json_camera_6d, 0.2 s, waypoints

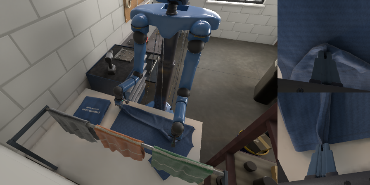R -166 137 1271, 2 67 74, -36 70 -62, 2. L 270 355 1049, 9 58 81, -86 -36 36, 3. Base. Camera 1902, -2 -68 -74
{"right": {"position": [-0.166, 0.137, 1.271], "rotation": [0.933, 0.252, -0.257, -0.359, 0.695, -0.623], "gripper": 0.002}, "left": {"position": [0.270, 0.355, 1.049], "rotation": [-0.504, 0.728, -0.465, -0.859, -0.365, 0.359], "gripper": 0.003}, "base": [0.000, 0.000, 0.000]}

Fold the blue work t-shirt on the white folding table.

{"right": {"position": [-0.168, 0.146, 1.274], "rotation": [0.933, 0.252, -0.257, -0.356, 0.752, -0.554], "gripper": 0.003}, "left": {"position": [0.269, 0.365, 1.053], "rotation": [-0.498, 0.758, -0.422, -0.859, -0.364, 0.360], "gripper": 0.002}, "base": [0.000, 0.000, 0.000]}
